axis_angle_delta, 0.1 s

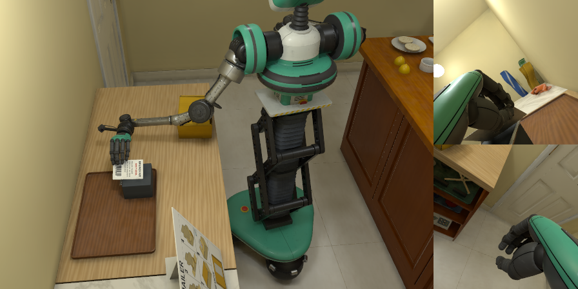R 464 -78 1012, 0 0 -100, 34 94 0, 10, tips 15 35 124, 21 59 125, 4 60 125, -12 60 121, -27 62 109. L -127 782 1004, -82 23 -53, 51 -14 -85, 0, tips 15 -42 123, 21 -53 125, 5 -52 124, -12 -50 121, -27 -51 109. Base. Camera -1352 752 2126, 72 -22 -66, -29 -96 0

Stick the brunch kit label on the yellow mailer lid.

right position: 0.0 0.0 0.0; gripper: 1.0; thumb: -0.1 0.0 0.0; index: 0.0 0.0 0.0; middle: 0.0 0.0 0.0; ring: 0.0 0.1 0.0
left position: 0.0 0.0 2.5; rotation: 0.11 0.88 0.46 0.2; thumb: 0.2 -1.2 -0.5; index: -0.1 1.0 -0.4; middle: 0.0 0.3 -0.2; ring: 0.0 0.1 -0.1
base: 0.0 0.0 0.0
